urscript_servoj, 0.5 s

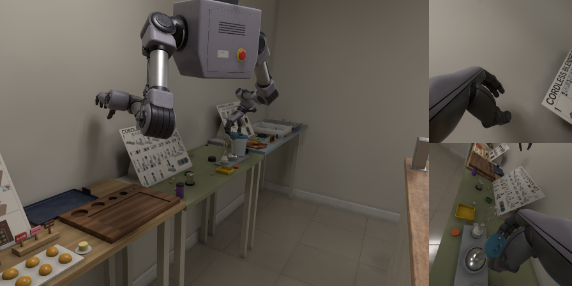R joints 14 42 68 77 -92 -97, 410 -497 961, 1 -1 -100, 14 99 -1, 49, tips 15 11 125, 23 75 125, 5 75 125, -12 43 56, -28 40 51. L joints -40 17 139 0 -19 5, 370 280 1145, 67 -2 -74, -72 22 -66, 40, tips 15 -19 124, 23 -74 125, 5 -75 125, -13 -75 122, -34 -75 109. Torso joints 648. Base. Camera -985 782 1393, 75 -61 -26, -62 -78 6
servoj([0.2471, 0.7388, 1.1811, 1.3488, -1.5997, -1.6998]) # right
rq_move(124) # right
set_thumb([0.015, 0.011, 0.125]) # right
set_index([0.023, 0.075, 0.125]) # right
set_middle([0.005, 0.075, 0.125]) # right
set_ring([-0.012, 0.043, 0.056]) # right
set_little([-0.028, 0.040, 0.051]) # right
servoj([-0.7000, 0.2998, 2.4229, 0.0021, -0.3342, 0.0944]) # left
rq_move(148) # left
set_thumb([0.015, -0.019, 0.124]) # left
set_index([0.023, -0.074, 0.125]) # left
set_middle([0.005, -0.075, 0.125]) # left
set_ring([-0.013, -0.075, 0.122]) # left
set_little([-0.034, -0.075, 0.109]) # left
set_torso([0.648])
set_base([0.000, 0.000, 0.0000])

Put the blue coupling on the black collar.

servoj([-0.1609, 0.8686, 1.5746, 1.2874, -0.8996, -0.7500]) # right
rq_move(165) # right
set_thumb([0.019, 0.055, 0.112]) # right
set_index([0.021, 0.052, 0.119]) # right
set_middle([0.005, 0.055, 0.117]) # right
set_little([-0.028, 0.040, 0.050]) # right
servoj([-0.7024, 0.3035, 2.4227, -0.0050, -0.3322, 0.1037]) # left
set_middle([0.005, -0.074, 0.125]) # left
set_ring([-0.014, -0.075, 0.122]) # left
set_little([-0.034, -0.075, 0.110]) # left
set_base([0.000, 0.000, -0.0002])
